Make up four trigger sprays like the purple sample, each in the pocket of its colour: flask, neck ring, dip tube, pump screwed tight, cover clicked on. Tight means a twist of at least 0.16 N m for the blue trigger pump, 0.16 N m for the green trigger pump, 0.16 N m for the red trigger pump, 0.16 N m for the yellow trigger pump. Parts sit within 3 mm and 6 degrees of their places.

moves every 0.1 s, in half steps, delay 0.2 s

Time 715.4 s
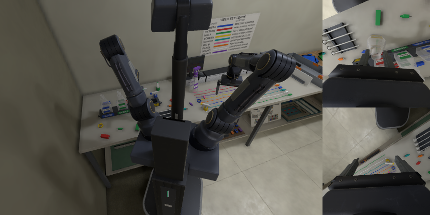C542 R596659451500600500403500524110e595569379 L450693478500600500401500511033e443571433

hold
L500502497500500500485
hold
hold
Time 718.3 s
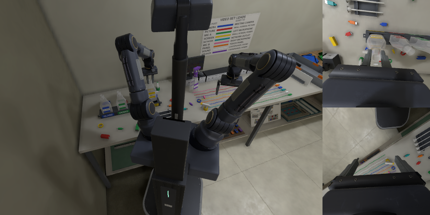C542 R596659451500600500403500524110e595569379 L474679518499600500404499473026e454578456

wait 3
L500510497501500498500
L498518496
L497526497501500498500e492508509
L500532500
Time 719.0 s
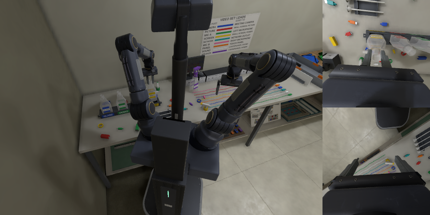C542 R596659451500600500403500524110e595569379 L474681518500600501404500473026e454578457

L498540499
L501542498
L500532497
L500522497
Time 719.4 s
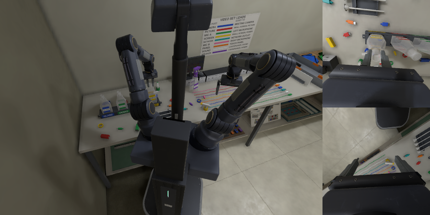C542 R596659451500600500403500524110e595569379 L474688518500600501404500473026e454580460

L498512499
L500508500500500500516
hold
hold
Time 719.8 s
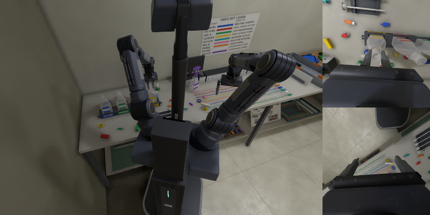C542 R596659451500600500403500524110e595569379 L474692518500600501404500473026e454582462

hold
hold
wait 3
L498484499
L501464498500500500513
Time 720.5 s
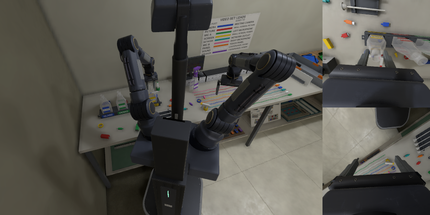C542 R596659451500600500403500524110e595569379 L474692518500600501404500473042e454582462

L511446499500504500500
L526444501500510500500
L561464503500522500500
L592498503500532500500
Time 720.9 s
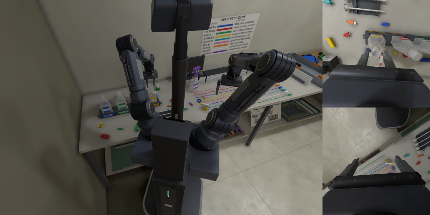C542 R596659451500600500403500524110e595569379 L474686519500600501404500474042e454580459

L614522506500544500500
L611534506500554500500
L607538505500564500500
L603538507500572500500
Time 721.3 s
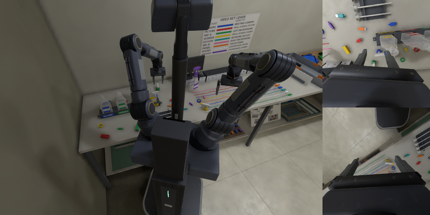C542 R596659451500600500403500524110e595569379 L492683520500600501400500496055e460581462

L593534506500574500500
L591534505500580500500
L585532505500582500500
L583532505500582500500
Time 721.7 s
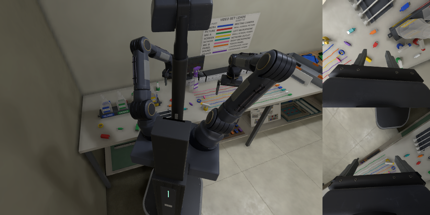C542 R596659451500600500403500524110e595569379 L514690521500600500411500546055e470589472

L584532504500582500500
L584532504500580500500
L590534503500580500500
L593536506501578498500
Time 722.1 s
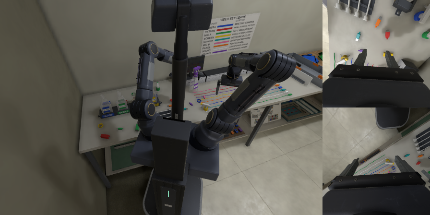C542 R596659451500600500403500524110e595569379 L532697522500600500453500588055e480599480

L598538506501572498500
L604544505500566500500
L605552506500556500500
L601560505501548498500
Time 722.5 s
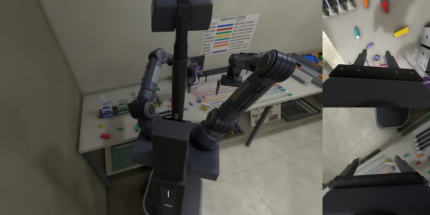C542 R596659451500600500403500524110e595569379 L553705524500600499510501600055e494613485

L575568504501534498500
L547566504501522498500
L523556501
L508536499
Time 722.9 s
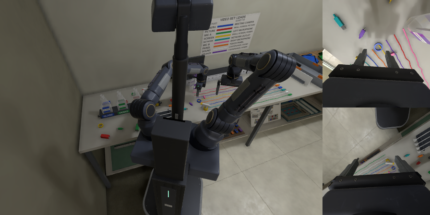C542 R596659451500600500403500524110e595569379 L573717525499600499544501590055e512632484

L499518502503500500500
hold
hold
hold
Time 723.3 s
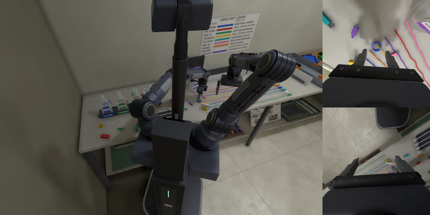C542 R596659451500600500403500524110e595569379 L576725525499600500548501588055e516640483

hold
hold
L498500499
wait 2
L496514499
L496528499498500499500
L497540500
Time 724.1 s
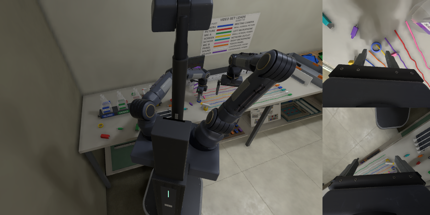C542 R596659451500600500403500524110e595569379 L576725525499600500548500588055e516640483

L500544500501500498487
L500536497
L498522499
hold
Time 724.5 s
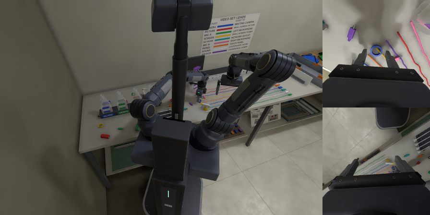C542 R596659451500600500403500524110e595569379 L576733525500600499548500588055e517645483

hold
hold
L498500499500500500486
hold
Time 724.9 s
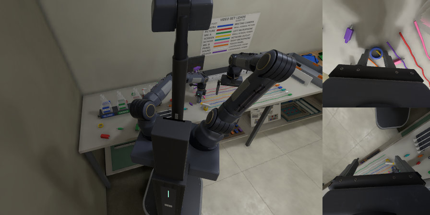C542 R596659451500600500403500524110e595569379 L576736525500600500548500588042e517647483

hold
hold
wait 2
L500484497
L498462499500498500500
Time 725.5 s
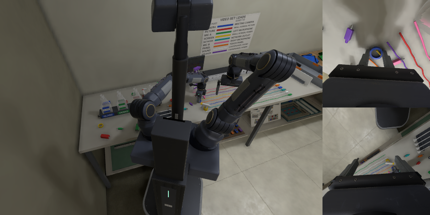C542 R596659451500600500403500524110e595569379 L576735525500600500548500588037e517647483

L491428498500492500500e475446510
L483400496500486500500
L467384492500484500500
L451386489497482500500
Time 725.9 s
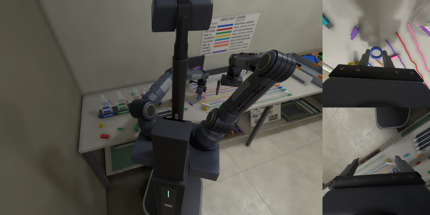C542 R596659451500600500403500524110e595569379 L575724525500600500545500589037e515641484

L430398487497478500500
L415410482500474500500
L399424482500470500500
L389438478497468500500
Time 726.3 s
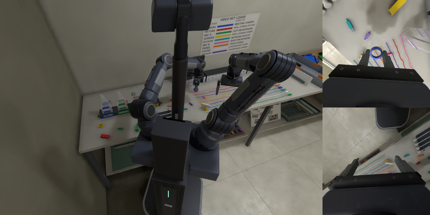C542 R596659451500600500403500524110e595570379 L563701523501600500531500595037e502619485

L382454477497464500500
L376464478499458502500
L375476477499454502500
L378482476497452500500
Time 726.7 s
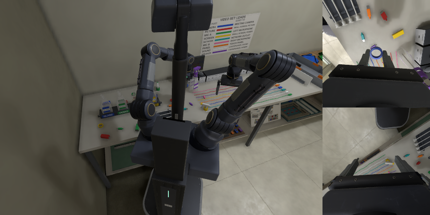C542 R596659451500600500403500524110e595570379 L539688519501600500506500600037e482600480

L379486478497450500500
L379486478500446500500
L379486478500444500500
L379486478499444502500
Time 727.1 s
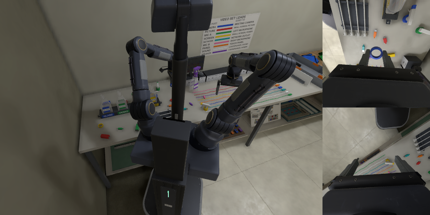C542 R596659451500600500403500524110e595570379 L513684514501600500470500595037e464588471

L379486478499442502500
L382486477500442500500
L382486477500444500500
L379486478499444502500
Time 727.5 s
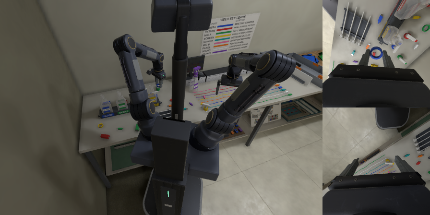C542 R596659451500600500403500524110e595570379 L487680510501600500432500574037e451580457

L381488479499446502500
L379488478500448500500
L375486477500450500500
L378486476499454502500
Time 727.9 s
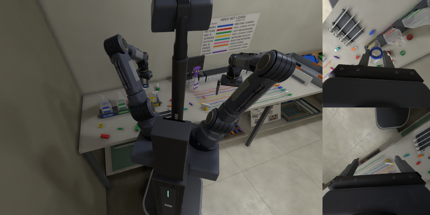C542 R596659451500600500403500524110e595570379 L461677506501600500408500540037e444575445

L376486478499458502500
L376484478500462500500
L375484477500464500500
L375486477500468500500
